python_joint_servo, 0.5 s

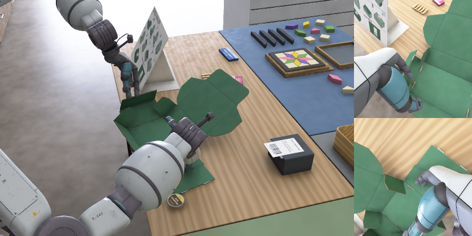R joints 49 48 -38 98 85 -70 108, 682 -159 107, -2 97 -26, 25 -25 -94, 119, tips 21 -24 146, 30 140 148, 5 147 147. L joints 118 47 -117 122 68 -67 141, 605 104 172, -5 -52 -85, -55 -70 46, 39, tips 21 -17 154, 21 -99 155, 8 -54 93. Torso joints 521. Base. Camera 302 -1141 941, 29 76 -58, 92 -38 -4
right.servo_j([0.858, 0.832, -0.668, 1.714, 1.486, -1.213, 1.885])
right.gripper.move(0.119)
right.move_thumb(0.021, -0.024, 0.146)
right.move_index(0.030, 0.140, 0.148)
right.move_middle(0.005, 0.147, 0.147)
left.servo_j([2.054, 0.819, -2.039, 2.136, 1.186, -1.162, 2.468])
left.gripper.move(0.039)
left.move_thumb(0.021, -0.017, 0.154)
left.move_index(0.021, -0.099, 0.155)
left.move_middle(0.008, -0.054, 0.093)
torso.move(0.521)
base.move(0.000, 0.000, 0.000)

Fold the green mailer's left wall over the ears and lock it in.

right.servo_j([0.859, 0.834, -0.668, 1.717, 1.485, -1.215, 1.886])
right.move_thumb(0.021, -0.023, 0.145)
right.move_index(0.030, 0.140, 0.147)
right.move_middle(0.006, 0.141, 0.148)
left.servo_j([2.007, 0.702, -2.119, 2.207, 0.923, -1.191, 2.429])
left.move_thumb(0.021, -0.016, 0.154)
torso.move(0.520)
